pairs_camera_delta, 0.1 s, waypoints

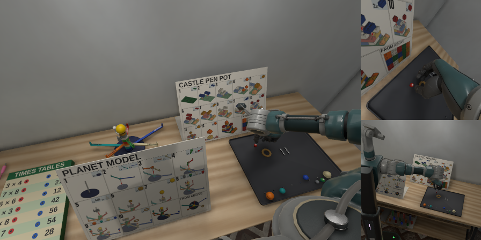R 350 85 764, 1 65 76, 89 -36 30, 17, tips 15 31 124, 24 63 126, 6 63 125, -10 40 66, -21 39 60. Base. Head -24 50. Camera 707, 0 -64 -77

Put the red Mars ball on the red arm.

position x=-3 y=+11 z=+11 rotation rx=+0.0 ry=-0.2 rz=-0.1 grip=-1 thumb thumb_x=+0 thumb_y=+0 thumb_z=+0 index index_x=+0 index_y=+0 index_z=+0 middle middle_x=-1 middle_y=+0 middle_z=-1 ring ring_x=+0 ring_y=+0 ring_z=+0 little little_x=+0 little_y=+0 little_z=+0 | base forward=+0 left=+0 turn_left=+0.0 | head pan=-0.2 tilt=+0.0
